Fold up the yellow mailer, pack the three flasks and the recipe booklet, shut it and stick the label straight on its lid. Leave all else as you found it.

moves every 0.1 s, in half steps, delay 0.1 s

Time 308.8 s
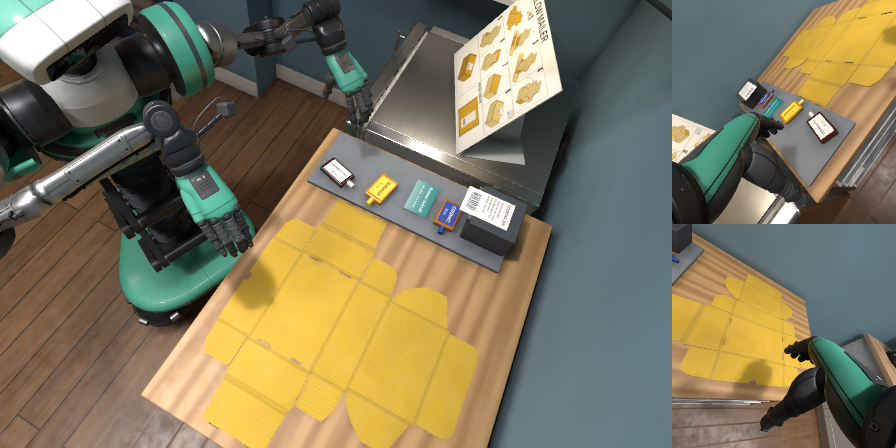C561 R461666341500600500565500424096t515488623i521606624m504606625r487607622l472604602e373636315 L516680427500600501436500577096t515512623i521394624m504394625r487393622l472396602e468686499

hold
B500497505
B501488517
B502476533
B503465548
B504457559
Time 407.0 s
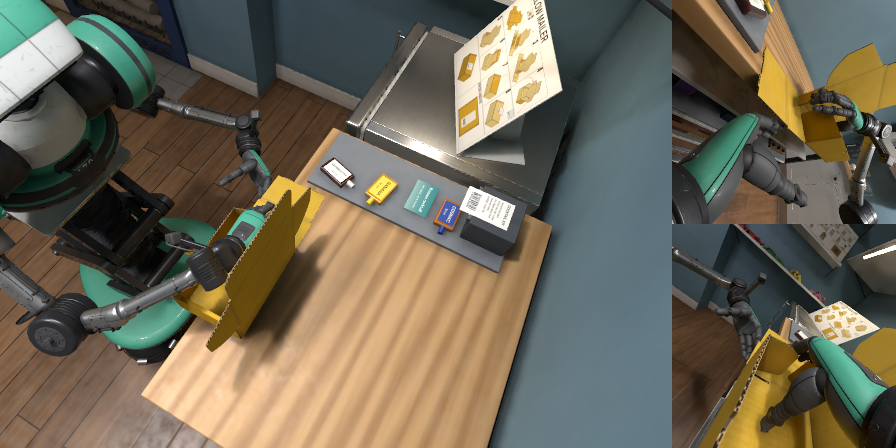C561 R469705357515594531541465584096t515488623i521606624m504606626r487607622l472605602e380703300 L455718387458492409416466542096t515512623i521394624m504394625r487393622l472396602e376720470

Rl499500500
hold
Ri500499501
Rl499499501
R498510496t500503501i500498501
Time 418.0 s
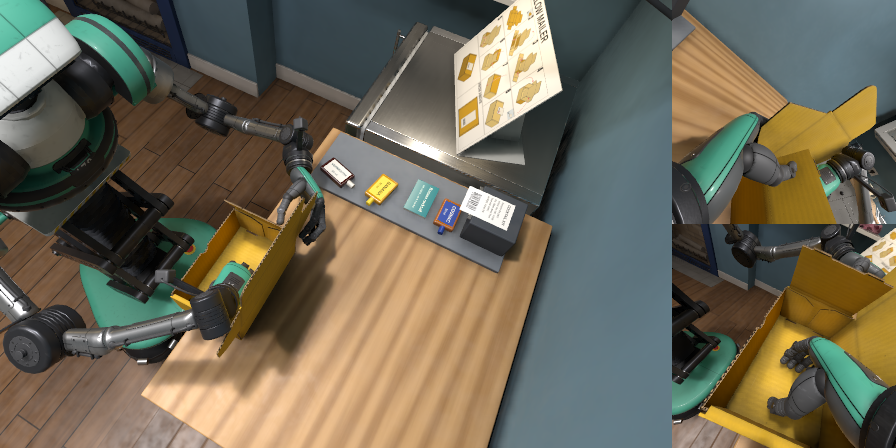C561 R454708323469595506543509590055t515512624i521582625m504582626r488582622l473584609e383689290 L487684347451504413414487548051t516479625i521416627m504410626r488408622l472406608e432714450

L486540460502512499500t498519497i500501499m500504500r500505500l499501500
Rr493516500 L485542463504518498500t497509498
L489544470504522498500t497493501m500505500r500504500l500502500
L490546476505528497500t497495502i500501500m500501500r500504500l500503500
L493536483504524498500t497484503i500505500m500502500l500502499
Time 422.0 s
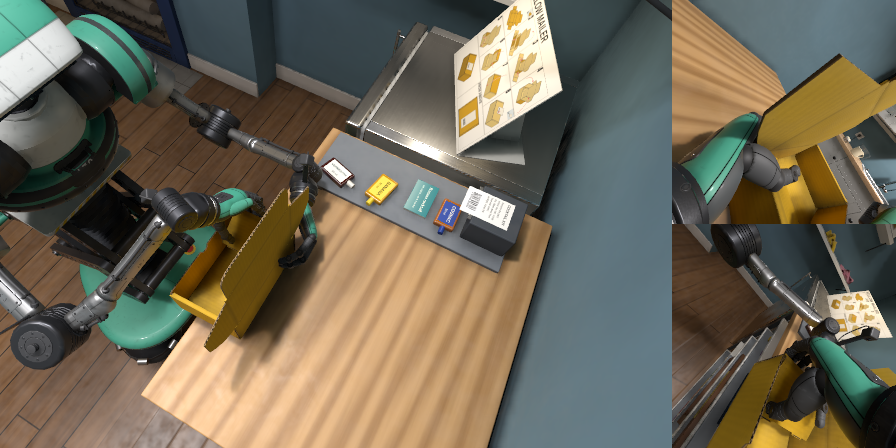C561 R460699358523597489544499590065t515506624i521587626m504586625r488587622l474583611e384690292 L481697337432508428427486567032t519479624i521433626m504432626r487431622l472433609e434714440

R507520505t500500501m500495500r500495500l499497498
R507518505t500499500i500495500m500495500r500495500l499504499
R507516505t500498500i500495500m500495500r500495500l499509498 L501500502
R506512508i500494500m500495500r500495500 L501494502
R506510508i500495500m500495500r500495500 L501488502
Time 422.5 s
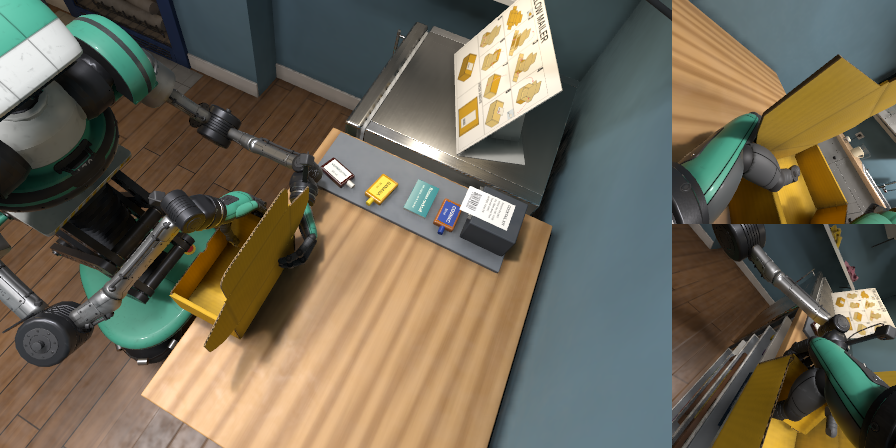C561 R462704360523597489544500590058t515506624i521579625m504578625r488579622l472589609e384692293 L481697337432508428427486567031t518479624i521433626m504432626r487431622l472433609e435714440

R506508508i500494500m500495500r500495500 L499482503
R504506507i500495500m500495500r500495500 L498486501t499509500i500493500m500495500r500493500l500492501
R503504505i500494500m500495500r500494500 L500494500t499498500i500497500m500498500r500499500l500497500
R502502504i500495500m500495500r500495500 Lt500502500i500492500m500493500r500494500l500491500
R504500503i500494500m500494500r500494500 Lt500505500i500490500m500489500r500491500l500489499
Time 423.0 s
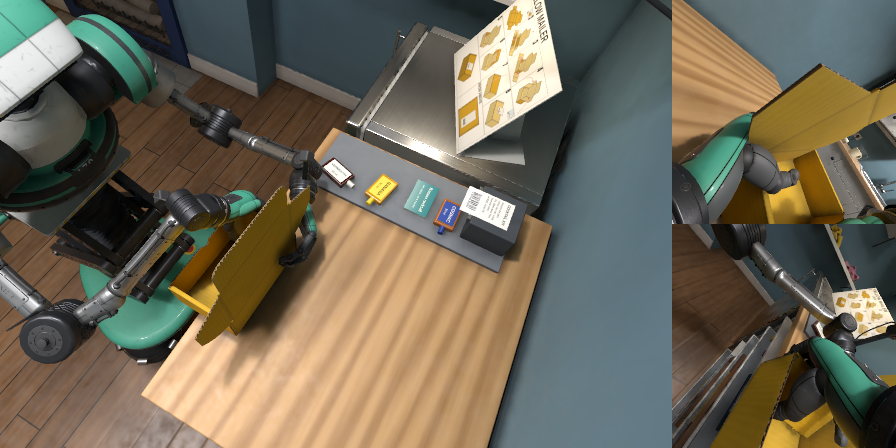C561 R463705361523597489544500590051t515505624i521570625m504571625r488571622l473589609e385692295 L481694337432507427427486567037t515481624i521429626m504429625r487428622l473428610e435713440

R504500503i500500499m500495500r500494500 Lt500508500i500490500l500488500
R502498504i500501500m500497500r500494500
R502498504t500515500i500494499m500498499 Ll500498500
R502498504t501528498i499487497m500496498r500497499l500501500 Li500499500
R502498504t502537494i499483495m500493497r500495498
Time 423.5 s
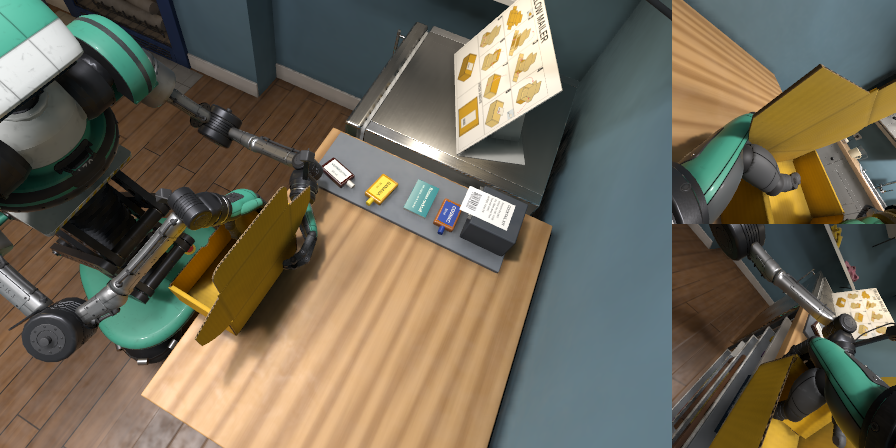C561 R464705362523597489544500590043t515509624i521566625m504566625r488564622l473589609e386692296 L481694337431507427427486567054t515488624i521419626m504419625r487418622l473416610e435713440

R501498502t502527495i499485495r500495498
R501498502t501520494i500480494m500489498l500499500
Rt501520494i500478493m500489498
Rt501522493m500489497l500499500
Rt502526492i497480493m501490498l500498500
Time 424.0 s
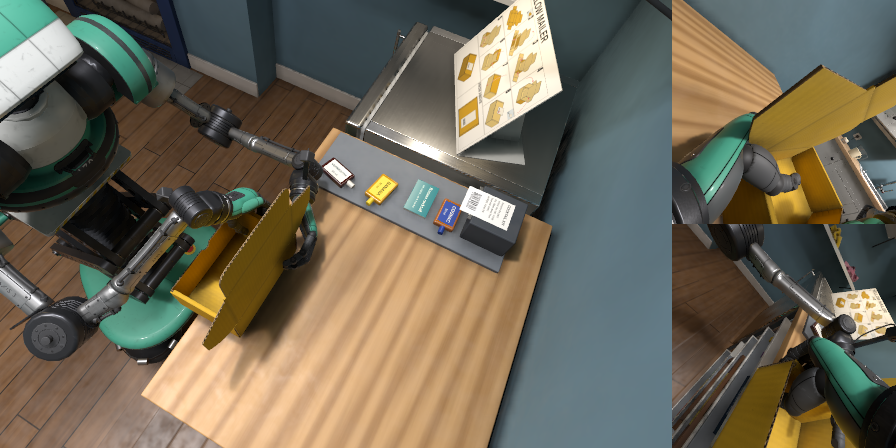C561 R464705363523597489544500590019t516523624i524556624m504557624r488559620l472588609e386692296 L481694337432507427427486567055t515488624i521419626m504418625r487418622l473416609e435713440

Rt502528491i495483493m501492498
hold
Rt502530490i494483493m500492497l500499500
Rt503525492i497482493m500491497r500499500l500499500
Ri498483493m500491497l500499500
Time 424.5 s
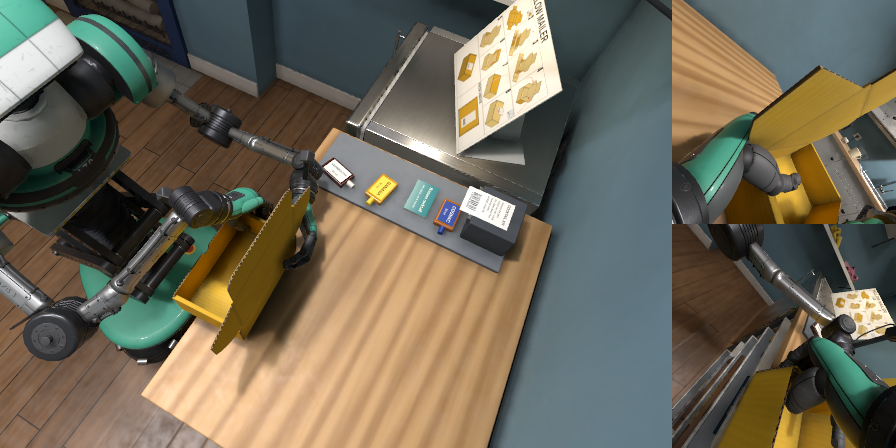C561 R464705363523597489544500590004t515532622i521551624m504552624r488559620l472586609e386692296 L481694337432507427427486567055t515488624i521419626m504419625r487418622l473416609e435713440

Rt503522492i497481492m501490496l500499500
Rt503524491m501490496l500499500
hold
hold
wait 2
L497498504
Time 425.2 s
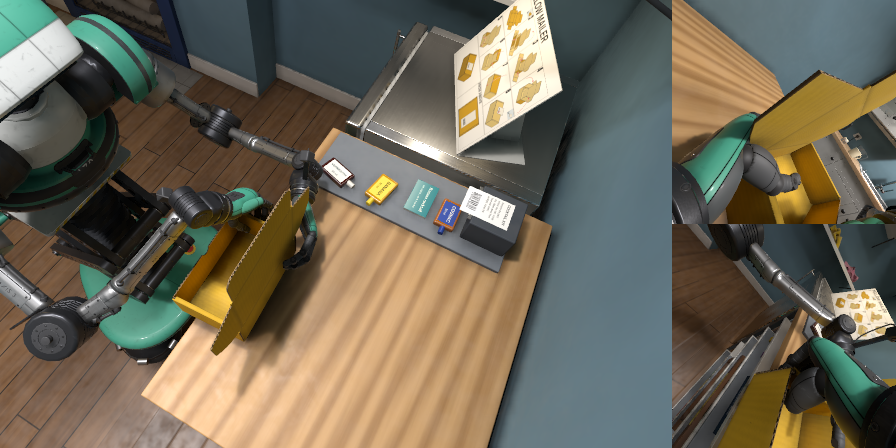C561 R464705363523597489544500590004t515530623i521548625m505549625r488558620l472584609e386692296 L481694337432507427427486567055t515488624i521419626m504418625r487418622l473416609e435713440

hold
hold
hold
L501510497500498500500
L503520496500496500500
Rt503526490i498484492m500490494r500499500l500499500 L503522496500496500500
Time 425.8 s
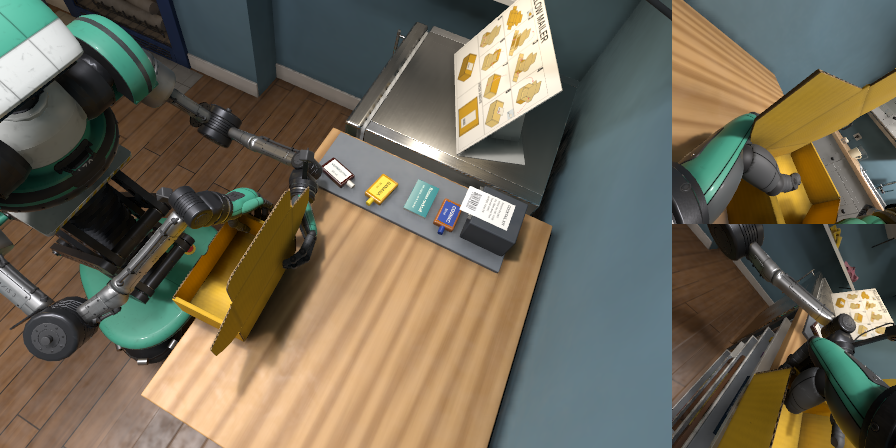C561 R464705363523597489544500590004t515530623i521548625m505549625r488558620l472584609e386692296 L481695338432507427427486567055t515488624i521419626m504418625r487418622l473416609e434714440

Rt502520494i499488495m500493496 L501520497
R500502500t501507499i499496499m500498499r500500501 L499524498
R500506500t500499500i499501500m500501500r500501500l500501500 L500526500t493498500
Ri497503500m500502500r500502500l500503500 L502530499t491497500
Rt500499499i500504501m500502500r500503500l500504500 L501534497t490497500
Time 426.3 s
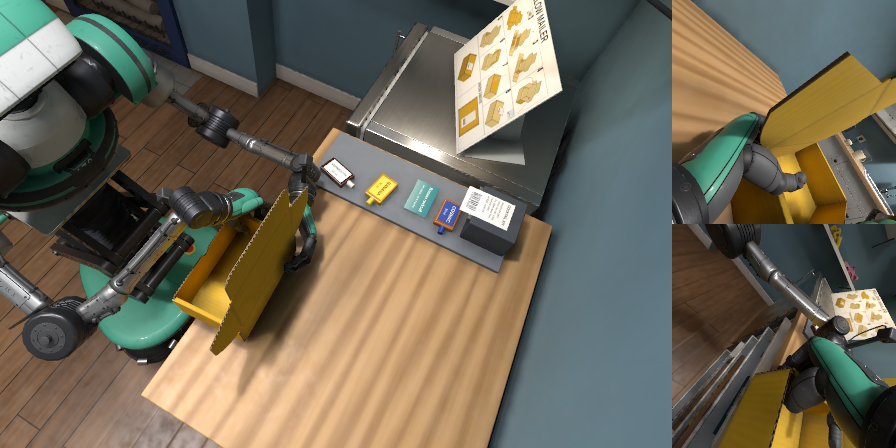C561 R464705363523597489544499590006t515528624i522548625m505549625r488558621l472583609e386692296 L482698337433508426426486565057t524490624i521419626m504418625r487418622l473416609e433714441

Rt500499499i500503500m500503500r500504500 Lt484496500
Rt500495500i500507500m501507500r500506500l500505499 Lt481495500
Rt500493501i499515501m500513500r500508501l500505499 Lt478494499
Ri499513500m500513500r500505501l500503499 Lt477493499
Rt500497501i500509500r500502501l501499500 Lt476493498
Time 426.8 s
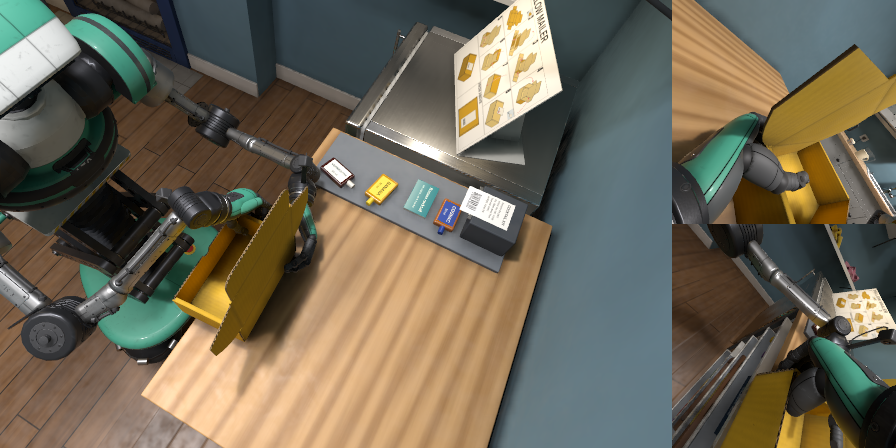C561 R464706363523597489544500590020t515523624i522557625m505558625r488565621l472591609e386692296 L482699337434509426425484565057t526491625i521419626m504418625r487418622l473416609e434714441

Rl501497501 Lt476493498
Rm499501500l500497501 Lt477493498
Rt501500500 L502530499
Rl500496500 Lt481494498
Rl500499500
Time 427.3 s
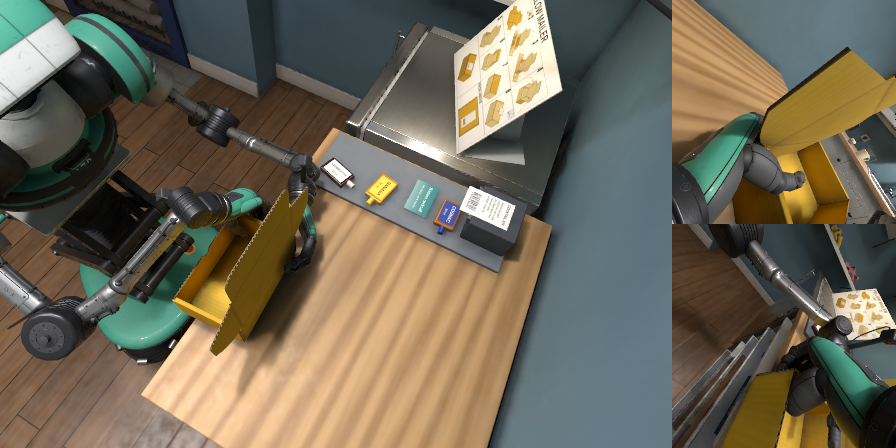C561 R464705363523597489544500590031t515520624i521566625m504566625r488567622l473586610e386692296 L482698337434510426425484565055t522489624i521419626m504418625r487418622l473416609e434714441

Rl500496500
hold
Rl500494500
Rt500501500l500494500
Rl500494500 Lt481496499
Rl500495500
R506504499l500496500
R508506498l500496500
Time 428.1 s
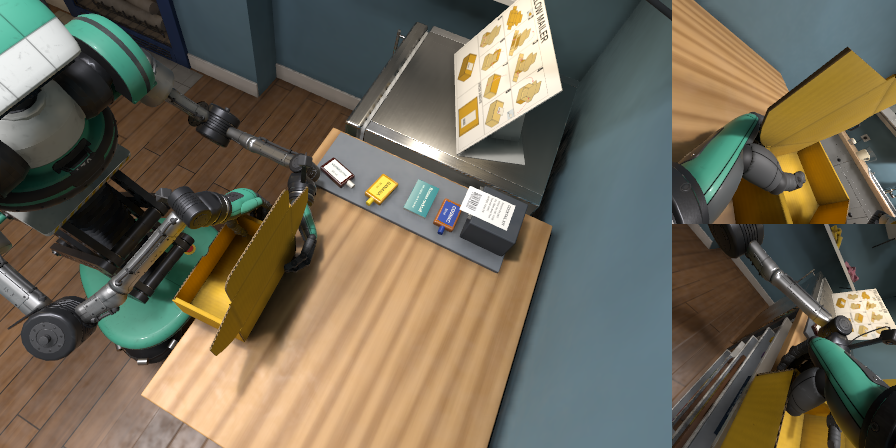C561 R464705363523597489544500590031t515521624i521566625m504566625r488567622l472576610e386692296 L482699337434510426425484565056t522490625i521419626m504418625r487418622l473416609e434714441

Rl500496500
R505502497l500496500
Rt500501500l500497500
Rt500502500
R505500497t500505500i500497500m500497501r500497500l500496500 L502522499
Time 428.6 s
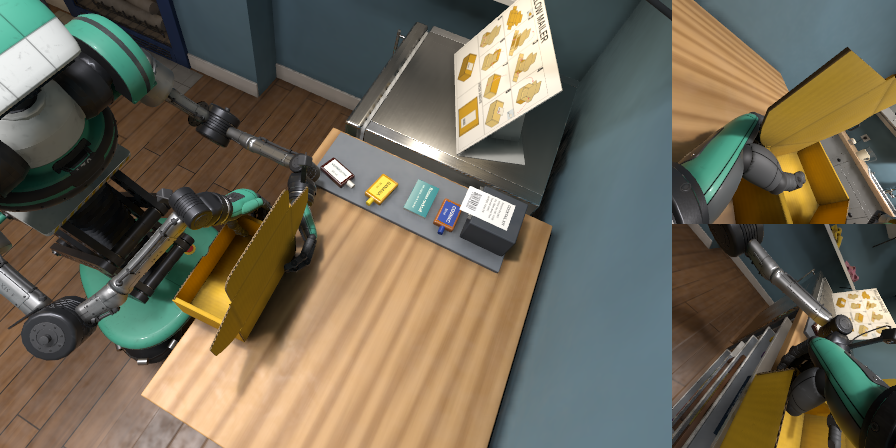C561 R464706363523597489544500590030t515521624i521566625m504566625r488567622l472570610e386693296 L482698337434510426425484565056t522490625i521419626m504418625r487418622l473416609e434714441

R504496495t500506500 L502494499
R506492494t500506500i500495500m500496500r500495500l500495500 L499474498t481494498
R504488495t500505500m500497500 L499478498t486495498
R500486496t500505500i500495500m500495500r500495500l500495500 Lt495497499
R498486496t500505500m500496500 Lt498499500
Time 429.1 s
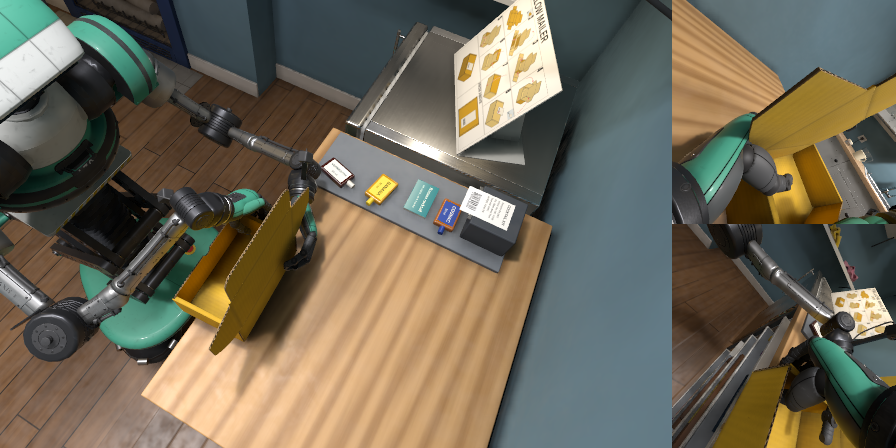C561 R465704362523597489544500590018t515529624i521561625m504562625r488562622l472564610e387692296 L482695337433508426426485565050t503484623i521419626m504418625r487418622l473416609e435714441

R500488496t500505500i500495500m500494500r500495500l501494500 Lt501500500
R502488495t500505500 L500500500t503502500
R500490496t500505500 Lt505502501
Rt500502499r500496500l500497499 Lt507503501
R505498497t500508497i499495498m500497498r500493500l500495500 L506500499t508503501
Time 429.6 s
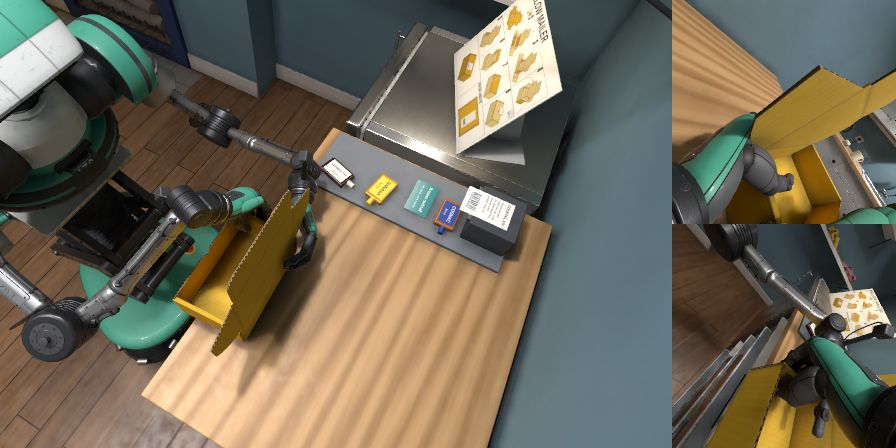C561 R465701361523597489544500590008t515534625i522557626m504557626r488557622l473558610e387690295 L482694337433507426426486566052t506485624i521419626m504418625r487418622l473416609e434714440

R519500490500496500500t501514495i499492497m500495497r500497499 L522500495500496500500t508502501
R536502483500490500500t501516495r500497498l500497500 L540500490500492500500
R547502477500488500500t501516494i499492497r500496498 L554500487500488500500t502501500
R549500477500488500500i499491496r500499500 L558500485500488500500
R545500478500490500500t500515495i499489496m501496499r500499500l500499500 L553498485500488500500
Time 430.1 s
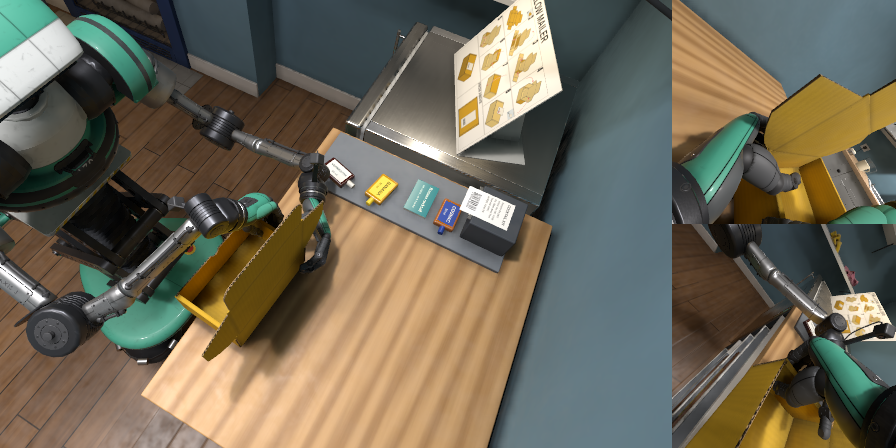C561 R472701357523597490539500592005t516536624i521557626m504555625r487553621l472553609e390688297 L490694335437507423423486562054t515488625i521419626m504418625r487418622l473416609e437712437

R535500481502492499500t500510497i500492497m501497499 L542498489500490500500
R518500491t500502500i500498500m500499500l501500500 L520500496500494500500
R505500497499498498500t500499500i500501500m499501500r500501500l500501500
Rt500499500i500501500m499502500r500502500l500502500 L500500500
Rt500501499i500499499m500500499r500500499l499500500 L500500500
